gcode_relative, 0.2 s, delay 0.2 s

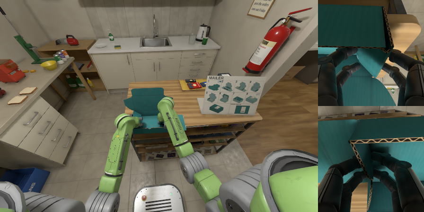R 538 -89 880, 22 -2 -98, 6 100 -1, 0, tips 19 -7 145, 18 6 145, -18 7 145, -18 -8 147. L 538 118 917, 58 -2 -82, 4 100 0, 45, tips 18 29 147, 18 -32 147, -18 -29 147, -18 29 147. Base. Head -6 48. Camera 105 -8 1550, 67 -7 -74, -10 -99 0

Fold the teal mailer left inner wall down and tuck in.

T2 G91 G1 X0.7 Y-1.0 Z5.1 A0.2 B-7.4 C0.0 S43.4
